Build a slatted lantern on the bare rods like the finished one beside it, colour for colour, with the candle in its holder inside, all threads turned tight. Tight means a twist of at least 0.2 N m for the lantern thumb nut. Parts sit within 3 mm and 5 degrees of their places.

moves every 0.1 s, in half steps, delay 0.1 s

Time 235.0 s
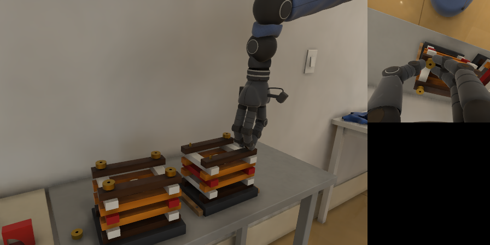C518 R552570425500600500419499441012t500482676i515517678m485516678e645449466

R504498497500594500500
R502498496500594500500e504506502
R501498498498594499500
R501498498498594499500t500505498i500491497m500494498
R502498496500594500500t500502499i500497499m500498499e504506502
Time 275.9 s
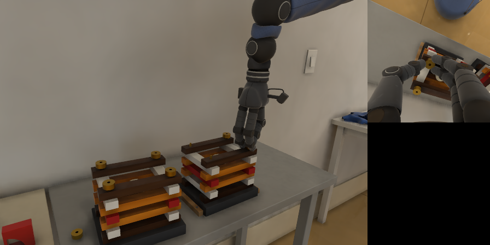C518 R552570425500600500438500422011t500482676i515516677m485516677e644449466

R499496497500522500500
R499496497502528501500t500527486
R499496497502528501500
R499496497500518500500e506500501
R499496497500508500500
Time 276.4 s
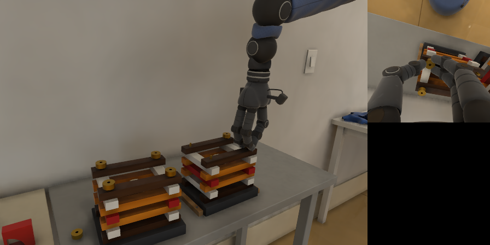C518 R552570425500600500424500435010t500483675i515514677m485516677e644450467

hold
hold
R499496497500514500500
R499496497500526500500
R499496497500530500500
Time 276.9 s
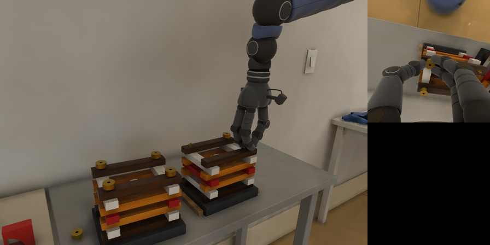C518 R552570425500600500420500441010t500483675i515514677m485517677e644450467

R499496497500528500500i500483492m500476489
R498496499500518500500
hold
hold
Rt500514494i500492496m500486495
